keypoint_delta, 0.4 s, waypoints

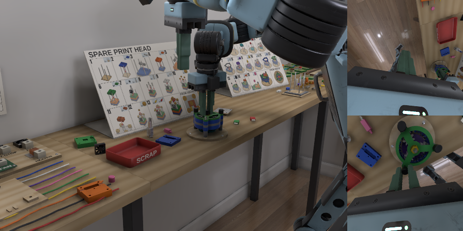R 101 335 1102, 0 100 0, 88 0 47, 15. L 19 129 757, 0 100 0, -32 0 95, 0. Base. Camera 429, 0 30 95, 100 0 0

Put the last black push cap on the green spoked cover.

R499504501513500506486500492 L500500501 B500500500
